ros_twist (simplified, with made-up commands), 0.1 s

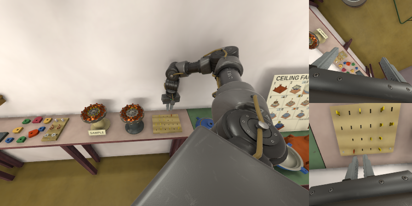R 433 -547 97, -1 2 -100, 55 83 1, 14. L 583 246 498, 0 0 -100, 0 100 0, 110. Base. Head -46 43. Camera 108 -60 691, 51 -53 -68, -72 -69 0

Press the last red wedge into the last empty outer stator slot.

right_twist: {linear: {x: -0.027, y: -0.037, z: -0.113}, angular: {x: -0.06, y: -0.01, z: -0.32}}
right_gripper: {position: 0.014}
left_twist: {linear: {x: 0.000, y: 0.000, z: 0.000}, angular: {x: 0.00, y: 0.00, z: 0.00}}
left_gripper: {position: 0.110}
cmd_vel: {linear: {x: 0.000, y: 0.000}, angular: {z: 0.00}}
head: {pan: 0.00, tilt: 0.00}
